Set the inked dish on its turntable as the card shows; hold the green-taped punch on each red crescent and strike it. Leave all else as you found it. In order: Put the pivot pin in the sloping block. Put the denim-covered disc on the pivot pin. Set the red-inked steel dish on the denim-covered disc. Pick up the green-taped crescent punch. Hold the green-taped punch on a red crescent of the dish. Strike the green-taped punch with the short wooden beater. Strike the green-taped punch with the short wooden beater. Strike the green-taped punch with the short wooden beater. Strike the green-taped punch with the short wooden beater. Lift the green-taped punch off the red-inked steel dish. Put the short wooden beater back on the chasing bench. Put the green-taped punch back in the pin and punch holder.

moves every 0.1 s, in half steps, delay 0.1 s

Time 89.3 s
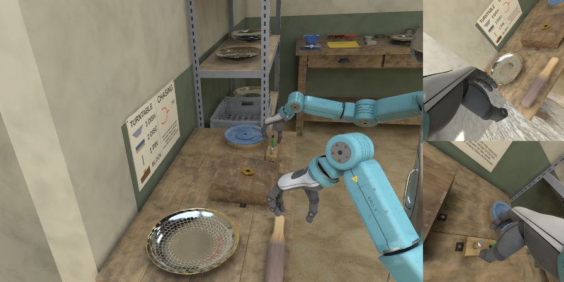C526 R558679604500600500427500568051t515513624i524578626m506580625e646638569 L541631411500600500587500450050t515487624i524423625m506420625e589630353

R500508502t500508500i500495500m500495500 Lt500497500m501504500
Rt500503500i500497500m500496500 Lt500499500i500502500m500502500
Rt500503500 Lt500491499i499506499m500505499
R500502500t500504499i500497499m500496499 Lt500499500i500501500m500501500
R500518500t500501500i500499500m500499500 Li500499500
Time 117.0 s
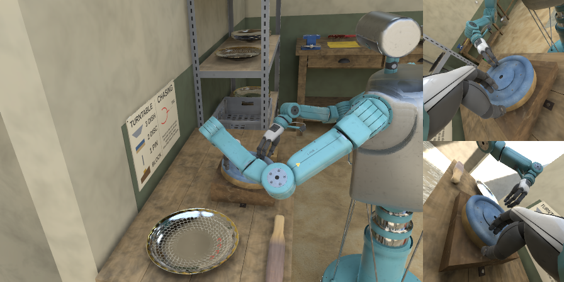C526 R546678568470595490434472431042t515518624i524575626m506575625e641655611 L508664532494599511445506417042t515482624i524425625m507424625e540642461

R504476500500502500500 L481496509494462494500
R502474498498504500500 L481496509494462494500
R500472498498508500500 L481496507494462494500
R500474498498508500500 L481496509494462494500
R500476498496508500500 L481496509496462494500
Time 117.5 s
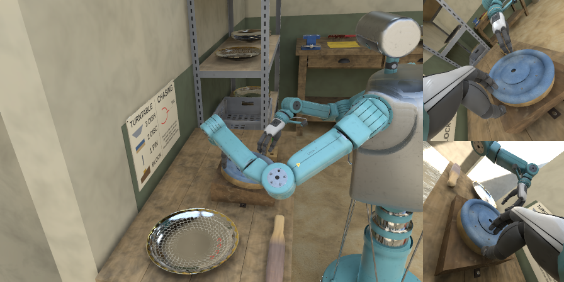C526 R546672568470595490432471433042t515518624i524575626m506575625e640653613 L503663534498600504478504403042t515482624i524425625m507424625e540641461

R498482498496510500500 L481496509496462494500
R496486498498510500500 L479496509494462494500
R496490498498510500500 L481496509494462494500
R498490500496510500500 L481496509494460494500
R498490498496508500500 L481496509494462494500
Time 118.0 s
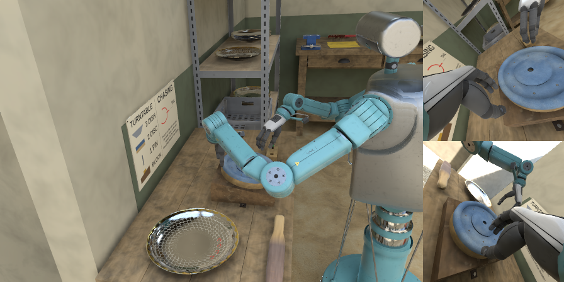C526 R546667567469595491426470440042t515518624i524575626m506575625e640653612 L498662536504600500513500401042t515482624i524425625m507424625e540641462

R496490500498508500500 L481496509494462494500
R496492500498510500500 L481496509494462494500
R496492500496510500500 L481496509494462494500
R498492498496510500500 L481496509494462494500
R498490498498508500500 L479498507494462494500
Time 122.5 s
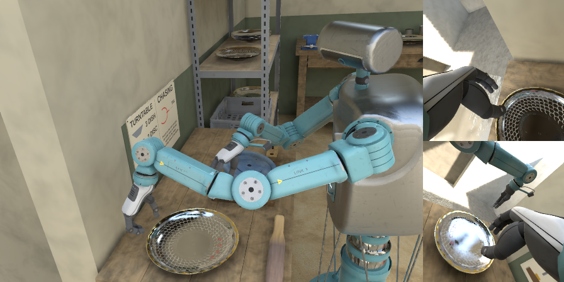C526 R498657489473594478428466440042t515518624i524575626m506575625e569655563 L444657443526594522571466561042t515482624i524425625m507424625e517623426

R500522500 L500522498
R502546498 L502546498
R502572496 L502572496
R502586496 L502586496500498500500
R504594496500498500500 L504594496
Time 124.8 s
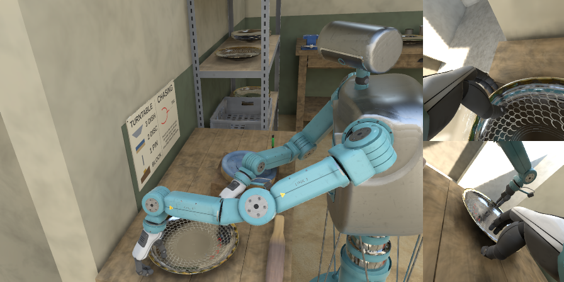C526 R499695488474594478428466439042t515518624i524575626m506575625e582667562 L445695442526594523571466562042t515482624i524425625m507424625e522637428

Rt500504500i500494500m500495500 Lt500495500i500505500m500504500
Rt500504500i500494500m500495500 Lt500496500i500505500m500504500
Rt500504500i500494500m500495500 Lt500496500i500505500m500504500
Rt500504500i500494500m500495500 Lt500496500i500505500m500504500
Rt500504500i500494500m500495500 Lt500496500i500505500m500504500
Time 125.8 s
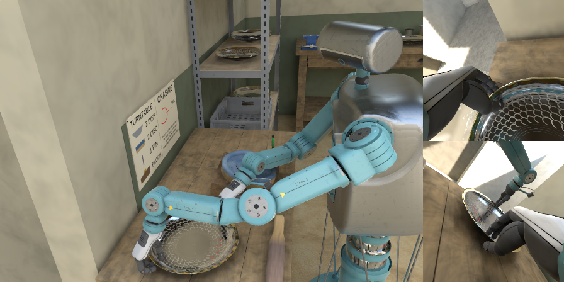C526 R499695488474594478428466439014t515530624i524558626m506560625e582667562 L445695441526594523571466562016t515469624i524440626m507436625e522637428

Rt500505500m500495500 Lt500495500i500506500m500505500
Rt500505500m500500499 Lt500499500i500506500m500505500
Rt500505500m500500499 Lt500501499m500505500
Rt500505500i500501500 Lm500505500
Rt500505499i499498500m500496499 Li499502499m500505500
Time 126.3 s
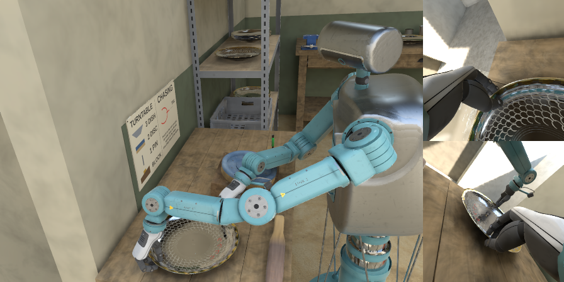C526 R499695488474594478428466439006t515537625i524558625m506558625e582667562 L445695441526594523571466562007t515467625i525447626m507443625e522637428

Rt500507497i499497499m500495498 Lt500499500i499503499m500503500
Rt500509497i499495499m500493498 Lt501486496i497509496m499504497
Rt501510496 Lt503473490i496514494m499509494
Rt501511496 Lt505464483i494518491m498513491
Rt501513496m499493497 Lm499510494
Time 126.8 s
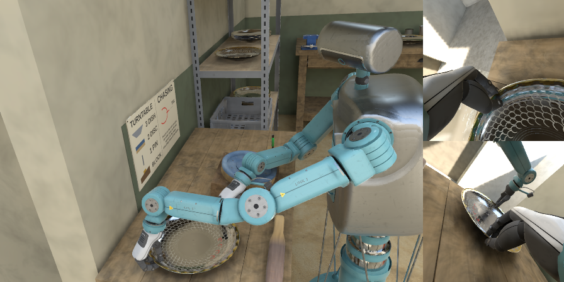C526 R499695488473594478429465439004t516537624i523556625m507557625e582667562 L445695441526594523570466562002t515467624i524450626m506450623e522637428

Rt500514495i500497499 Li494517492
Lm497510494
Rt501515494i499496498m499491496
L500500500
Rt501517494i499495499m499490496
Rt501518494i499496499
Rt502519493i499495498m499489495
R500498500t502520492 L500496500
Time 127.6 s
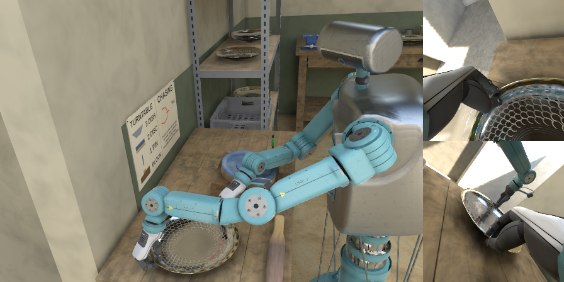C526 R499695488473594478429465439003t515538624i523555625m506557626e582667562 L445695442526594523570465562000t515464623i525450626m507450623e522637428

R500476500t502521492i499494498 L500474500
R500446500t502522491m499488494 L498446500
R498412500t502523491i499494498m499487494 L498414500
R500394500t502524490i499493497m499487493 L498394500
R500386500 L500386500
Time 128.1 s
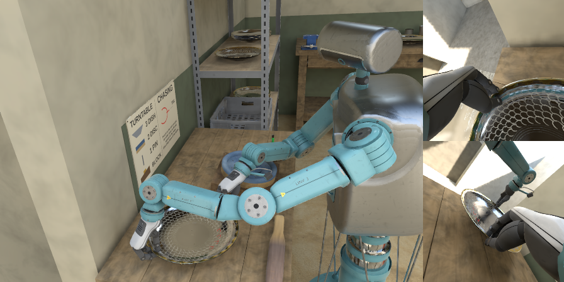C526 R499682488473594477429465439002t515538624i523554624m506557626e579665563 L445682442526594523570465562000t515464623i525450626m507450623e521635426

R500388500t503526489m499486493 L500388500
R500410498 L500410500e486460493
R500436498t503527488i499492497m499485493 L500436500
R500468500t503528486i498491496m499485492 L500468500
hold
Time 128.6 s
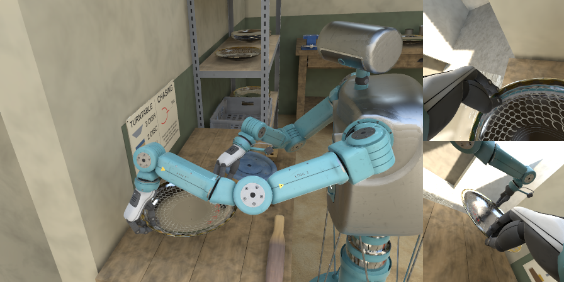C526 R499659488473594477429465439002t516538624i523554624m507556625e571658562 L445659441526594523570465562000t515464623i525450626m507450623e518626424

Rt502530486m497484492 L500498500
Rt502531485m496484492
Rt503532484i499491496
Rt504533483m502484492
B499497500
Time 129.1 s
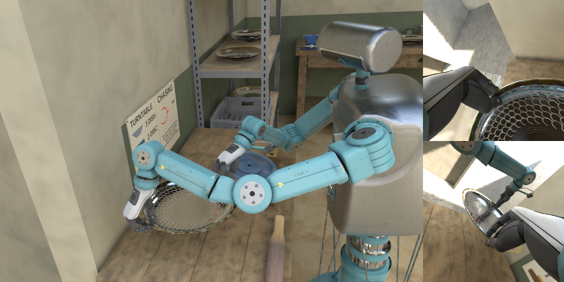C526 R499659488473593477429464439001t515538624i523553624m501554624e570657562 L445659441526594523570465562000t515464623i525450626m507450623e517625424

Rt503534482i498489495m503485491 B497490501
B494480502
L502496504498500504500 B492469503
Lt505469485m498511493 B489459504
B487451505
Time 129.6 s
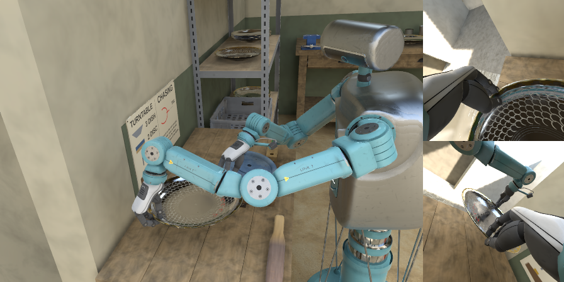C526 R504659496473593477429464439001t516538624i524553624m503554623e574657569 L451659449526594523570465563000t515464623i525450626m507450623e522625431

B485445505
B484440506
B483437506
Rt501535482m502486494 B483436506
B483437506
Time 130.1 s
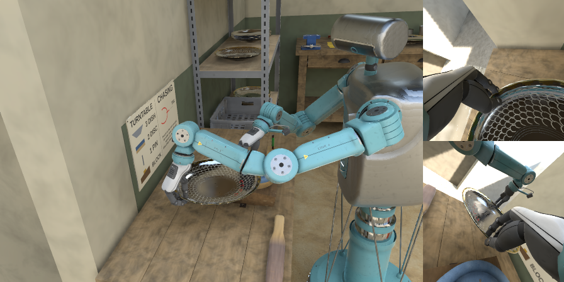C526 R521659522473593476431464437001t516538624i524553624m503553623e589657595 L469659474525594524568465564000t515464623i525450626m503450623e539625455

B483439506
B485444506
Li493519491m502510494 B487450505
B488457504
L498500498 B490466503
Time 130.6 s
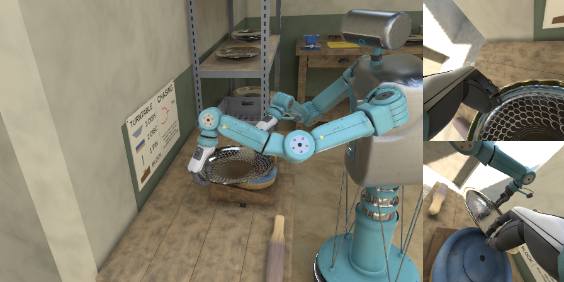C526 R537659547473593476432464436001t516537624i524553624m502553624e603657622 L486659498525594524567466566000t515464623i524450626m506450623e557625482

B493476503
B497486502
hold
hold
Rt500535482i497488495m503486492
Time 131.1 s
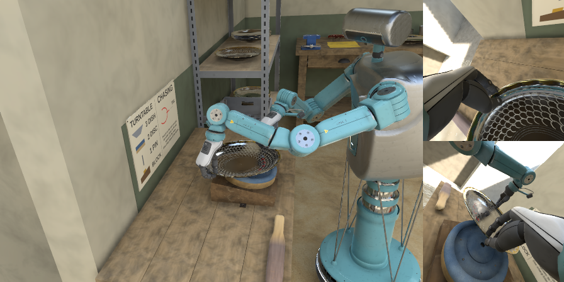C526 R541659554474593475433464436001t516537624i524553624m502553624e609657633 L491659505525594524567466566000t515464623i524450626m508451623e564625492

hold
hold
Rm501486493
hold
Rm500488494
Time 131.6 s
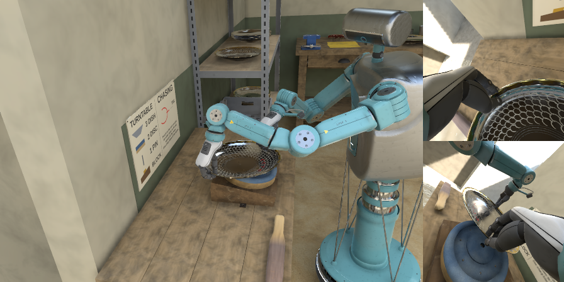C526 R541659554473593476432464436001t516537624i524553624m507554624e608657632 L491659505525594524567465566000t515464623i524450626m508450623e563625491

Rm497489495
hold
R502498500500500500500 L500498502
R513502509500504504500m499487495 L507496517500504506500t504469485m497511492
R531508520504510506500 L515492539499510510500
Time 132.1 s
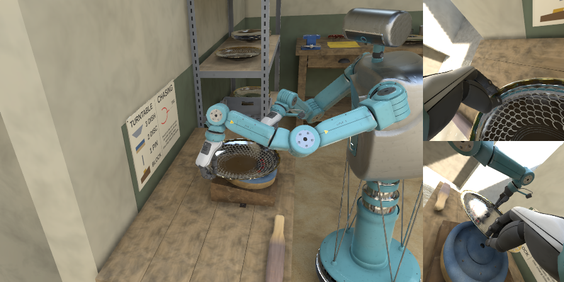C526 R542659554472593474433462437001t514538624i524552624m506554624e609658632 L491659505524594524567466566000t516464623i524450626m508450623e563625491

R552512532505516508500 L526490564499518514500
R565516541505522512500 L532486584501522516500
R569526545505524514500t503536481m497488494 L538492593501524516500
R565536543505522514500 L536500591501524518500
R542538529505514508500 L522516562501516512500
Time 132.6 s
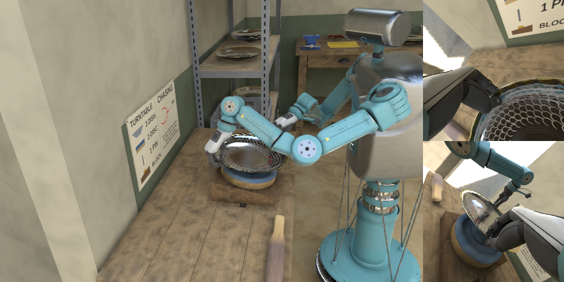C526 R556663564457588482428454448001t513538624i524552624m506554624e624668638 L498657524516596522581475553000t515464623i524450626m505450623e567634492

R515536513504506502500m500486493 L506526528500508506500
R498526504 L498522506
hold
Rt503536481m496489495 L500498500500500502500
hold
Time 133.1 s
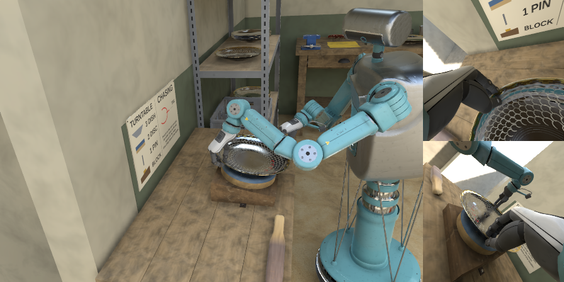C526 R559670567453587485427452451001t514538624i524552624m509555624e634673641 L499662530514597521584477548000t515464623i524450626m505450623e569639493

R500502500
R496510502500500496500t505536481m497487494 L496508502498500500500
R490522503 L492520503496500500500
R490530505500500496500m499486493 L490526503494500502500
R492530503m500485492 L494528502496500502500
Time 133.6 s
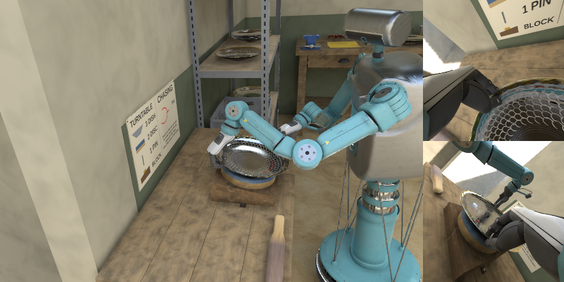C526 R558673567453587484427452452001t514538624i524552624m505555625e635673642 L498664530515597521584477549000t515464623i524450626m505450623e569639494

R496522500 L496520500
R500508498502500496500m497487494 L498508500
R500504500
hold
R500500500500500498500
hold
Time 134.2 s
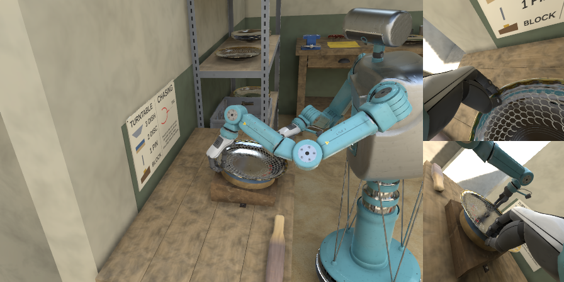C526 R557676567453587483427451452001t515538624i524552624m509555624e636673642 L497668531514597520584477549000t515464623i524450626m505450623e569640495

R500500500502500498500
hold
R500500500500500498500
Rt505536481
R500500500502500498500
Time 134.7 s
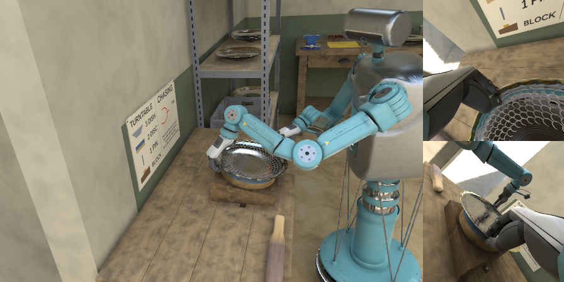C526 R557676567452586482428450453000t515538624i524552624m509555625e637673642 L497668531515597520584477549000t515464623i524450626m505450623e569640495

Lt504470486
hold
R498500500500500498500t503521492i498494498m498492497
Rt500502500i500499500m500499500
Rt500499500i500501500m500501500
Rt500499500i500502500m500502500
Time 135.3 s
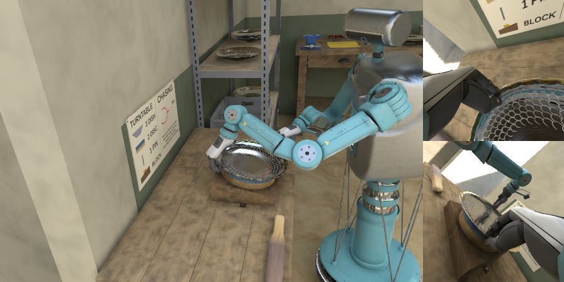C526 R557676567452586482428449453002t515536625i524553624m509555625e638674643 L497668530514597520584477549000t515464623i524450626m505450623e569640495

R500500500t500499499i500503500m500503500
Rt500499499i500503500m501504500
Rt500493499i501509500m500508500
Rt500486499i500515501m499513500
Rt500484500i500518501m499516500
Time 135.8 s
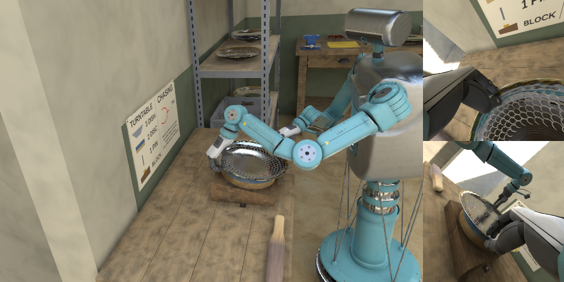C526 R557676567452586482427450453014t515532624i525560624m509561625e637673642 L497668531514597520584477549000t515464623i524450626m505450623e569640495

Rm498512501
hold
hold
hold
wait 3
L498500504498504502500
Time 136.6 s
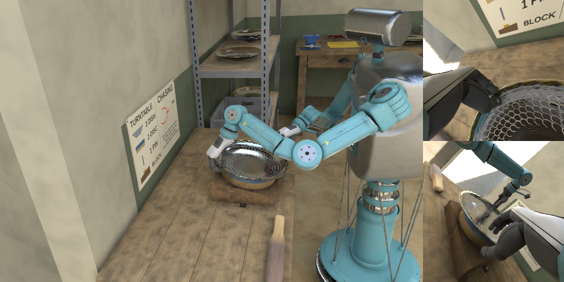C526 R557676567452586482427450453043t515518624i524575625m507576625e637673642 L497668531515597520584477549000t514464623i524450626m505450623e569640495

L493498514496512502500
L486498527494522504500
L483496537494530504500
R500492500502500498500 L483496543494536504500
R502476498504500494500 L485496545494538504500
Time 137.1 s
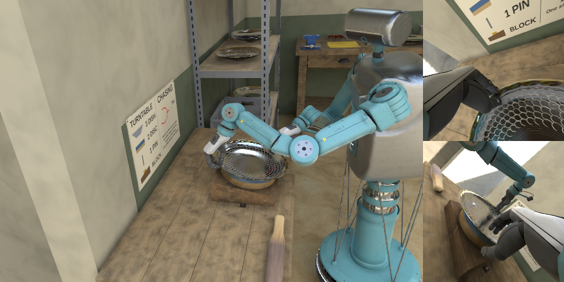C526 R557676568453586483427450452043t515518624i524575625m507576625e637673642 L495667536517597514591479535000t514464623i524450626m505450623e567638498

R506454496 L489496547492538503500
R512432497 L491498547492536503500
R516418497 L495498548494536504500
R514414497e449478484 L499498548494538504500
R512424497e442468498 L501498546494538506500
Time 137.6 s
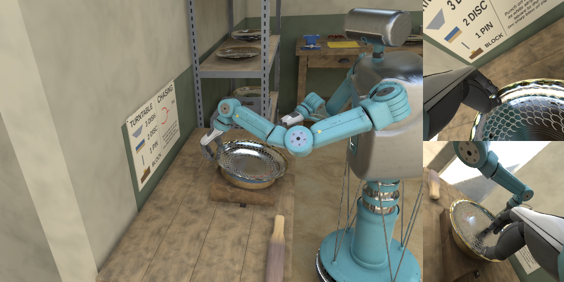C526 R560660567455588484426453452043t515518624i524575625m507576625e630671639 L492666548519598502598481503000t514464623i524450626m505450623e565633506

R508444499e450468504 L503500548494538504500
R506466498e470480502 L507500549494536504500
R502486498 L511500549494536504500
R500496500 L515502545494538504500t503470486m500512492
L517502543496538504500
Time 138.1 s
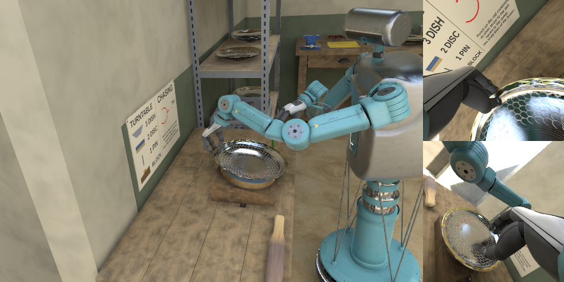C526 R562649566455588484426453452043t515518624i524575625m507576625e620665639 L494666561517598490594481472000t515464623i524450626m505450623e564630513

L519502543496538504500
L521502542494538504500
L525504540494538504500m498511493
L529504540496538504500
L532504536496538504500
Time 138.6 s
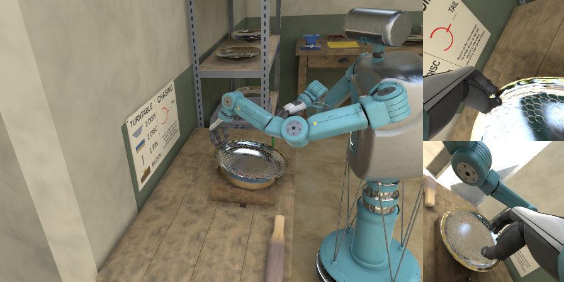C526 R562649567455588484426453452043t515518624i524575625m507576625e620665639 L500666571510597480579480443000t515464623i524450626m506450623e565630518

L532504534496538502500
L534506532494538502500
L538506531494538504500
L540506527496538504500
L540508523496536502500
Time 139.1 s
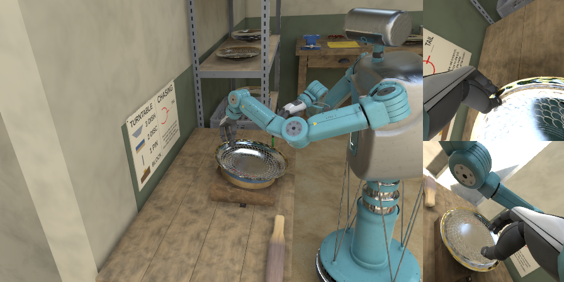C526 R562649567455588484426453452043t515518624i524575625m507576625e620665639 L509667580500596472556477421000t515464623i524450626m505450623e566632520

L541508519496536502500
L543508517496538502500
L545508515496538502500
L545508511496538502500
L539508509496534500500
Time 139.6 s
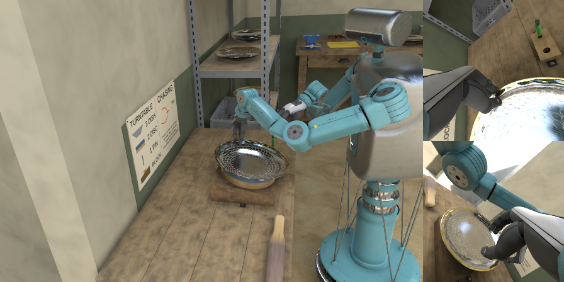C526 R562649566455588484426453452043t515518624i524575625m507576625e620665639 L520669584489594468528472408000t515464623i524450626m505450623e567635520

L530506504496526500500
L520504503498516500500
L508502501502508500500
hold
hold
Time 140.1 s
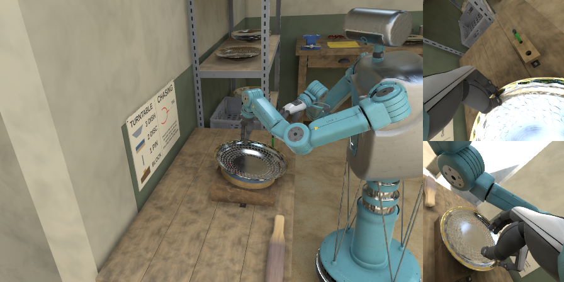C526 R562649567455588484426453452043t515518624i524575625m507576625e620665639 L526670585484593468513470406000t515464623i524450626m505450623e568637519

Rt500502500i499500500m500499499 L500502500t501483494i497511496m500507496
Rt501506500i499498500m500497499 Lt500498500i500501500m500501500
Rt500501500i499500500m500499500 Lt500501500i500499500m500499500
Rt500504500i500498500m500498500 L498502500502500498500t500501499i499498500m500498499
Rt500498500i500500501m500501500 Lt500500499i500495501m500498499
Lt500500499m500497500
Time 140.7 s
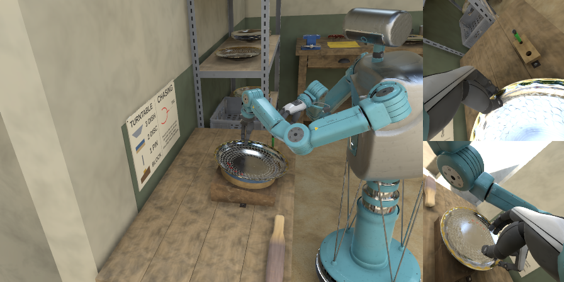C526 R562649567455588484426453452038t515521624i523574625m507574625e620665639 L526670585484594469513470405004t515468624i524449626m506449623e568637519

Lt500505500i500490499m500491502
Lt500513500i501478498m500485502
Lt500519500i500477497m500481501
Lt500511501i500484500m500486501
Lt500503501
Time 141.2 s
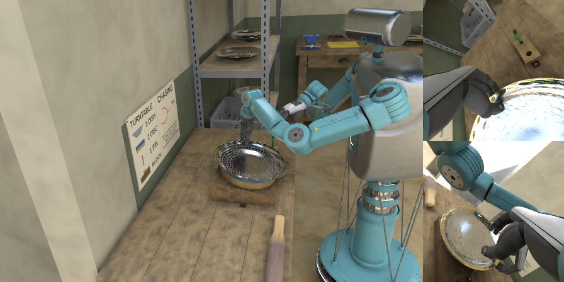C526 R561649567455588484426453452040t515519624i523574626m507575625e620665639 L525671585484594469513471405032t515479624i524431624m506434625e568637519

Lt500497501i500500501
hold
hold
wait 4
R499502508502496498500e495494516 L502490500
R498506526504490494500e491480543 L506470498e490484495
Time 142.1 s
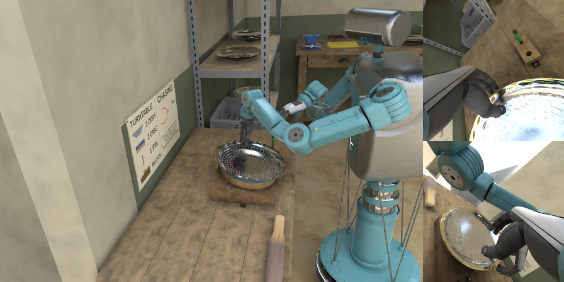C526 R562649566455588484426453452040t515519624i523574626m507575625e620665639 L525671585484594469513471405040t515481625i524426625m506426625e568637519

R497508548509482491500 L508448499
R497512566513474487500 L512426499500502502500e482460495
R497514576513470483500 L518418497500506506500e479450490
R497514578513468481500 L522422496497512512500e479446482
R497516578515468481500 L522438498495518516500e483452483
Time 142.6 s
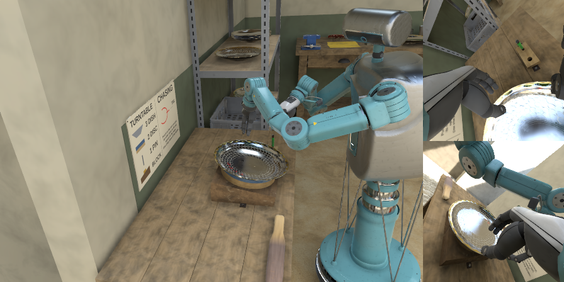C526 R561652580466593485433465435040t515519624i523574626m507575625e619658656 L528656585482593469511471405040t515481625i524426625m506426625e564630517

R497516578515468483500 L522458498493522520500e487464485
R497514578513468483500 L520472497492522522500e489470481
R499514576513468481500 L520478499492522522500e491474481
R499516574515468481500 L518478499492522522500e495478486
R499518576515468481500 L518478499494524522500
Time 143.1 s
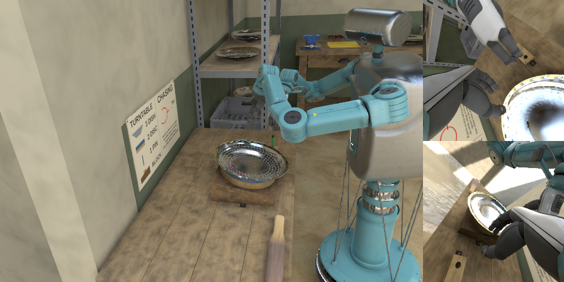C526 R561656601485598490451484415040t515519624i523574626m507575625e622646672 L533644584459586469499466406040t515481625i524426625m506426625e561620512

R497530570513470483500 L518476497495524520500
R498556560511476487500 L518478497493522520500
R499572542509482491500 L516480499495518518500
R501568520 L512486499495514514500
R500546504 L506492498497510508500
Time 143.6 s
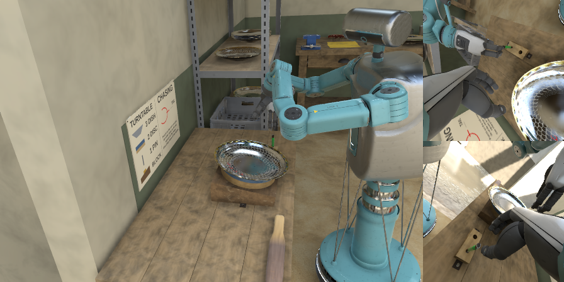C526 R561667618499600499471499404040t515519624i523574626m507575625e623643675 L537638584438575475488460409040t515481625i524426625m506426625e560617509

R500522498
hold
hold
R500500500 L502500500
R500506500
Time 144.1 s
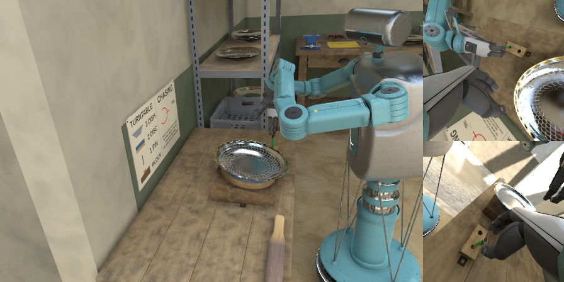C526 R561673618500600500472500404040t515519624i523574626m507575625e624645675 L538637584435572477485458410040t515481625i524426625m506426625e560616509

R500518500
R500530500
R500534500
R500534498
R500530498
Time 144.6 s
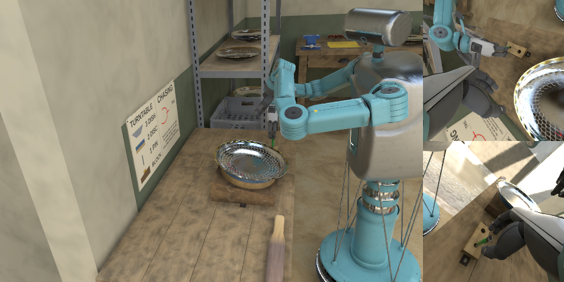C526 R561680618500600500472500404040t515519624i523574626m507575625e626647674 L538637584435572477485458410040t515481625i524426625m506426625e560616509

R500522500
hold
R500504500
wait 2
Rt500504500i500493499m500496500
hold
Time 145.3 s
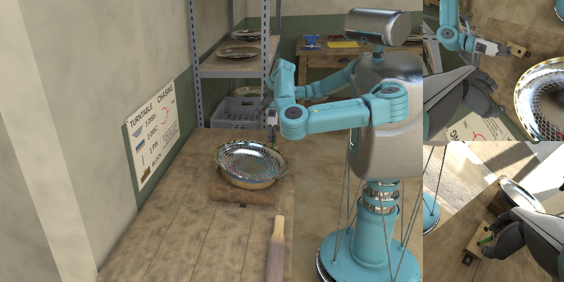C526 R561683618500600500472500404040t515519624i523574626m507575625e627648674 L538637584435572477485458410040t515481625i524426625m506426625e560616509

Rt500504500m500496500
Rt500503500i500496500m500496500
Rt500503500i500496500m500496500
Rt500503500i500496500m500496500
Rt500503500i500496500m500496500
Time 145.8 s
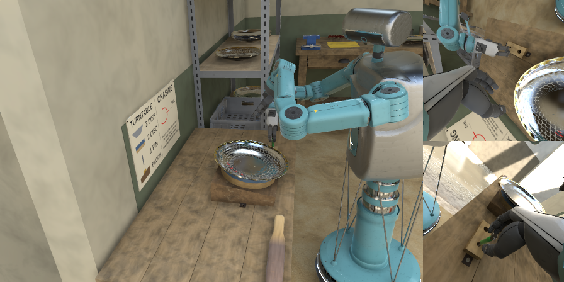C526 R561683618500600500472500404028t515524624i523566625m507568625e627648674 L538637584435572477485458410040t515481625i524426625m506426625e560616509

Rt500504500i500496500m500496500
Ri500496500m500496500
Rt500504500i500496500m500496500
Rt500504500i500496500m500496500
Rt500504500i500496500m500496500
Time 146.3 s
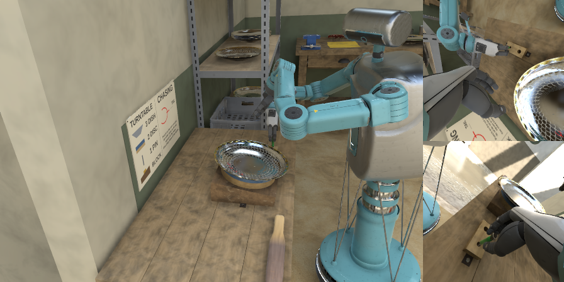C526 R561683618500600500472500404017t516529624i524560625m507562625e627648674 L538637584435572477485458410040t515481625i524426625m506426625e560616509

Rt499504500i500495500m500496500
Rt499504500i500495500m500496500
Rt500504500i500495500m500496500
Rt500502500i500496500m500496500
Ri500499500m500499500
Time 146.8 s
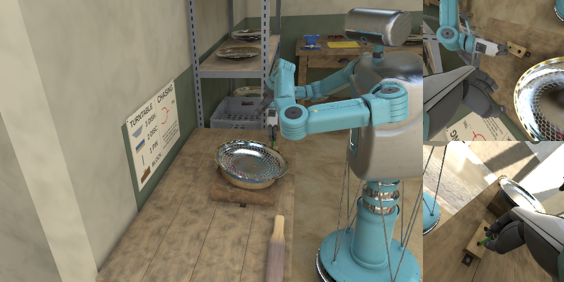C526 R561683618500600500472500404007t515534624i524554626m507557625e627648674 L538637584435572477485458410040t515481625i524426625m506426625e560616509

Rt501508497i499497498m499498498
Rt502514495i498494497m499495497
Rt502516495i498493497m499494497
Ri498492497m500494497
hold
